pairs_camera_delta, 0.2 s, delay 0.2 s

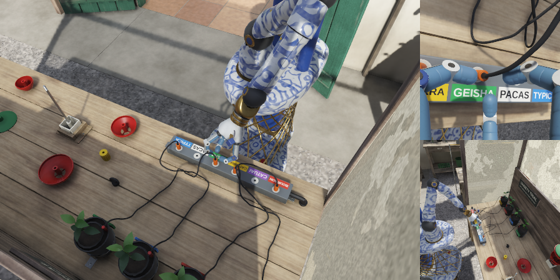R 19 53 1069, -47 76 45, -70 -63 34, 32, tips 0 -24 133, 21 12 133, -21 12 133. Base. Camera 1805, -4 -55 -83

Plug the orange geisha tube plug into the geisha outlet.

position x=+22 y=-57 z=-56 rotation rx=+4.0 ry=+9.3 rz=-10.5 grip=-1 thumb thumb_x=+0 thumb_y=+0 thumb_z=+0 index index_x=+0 index_y=+0 index_z=+0 middle middle_x=+0 middle_y=+0 middle_z=+0 | base forward=+0 left=+0 turn_left=+0.0
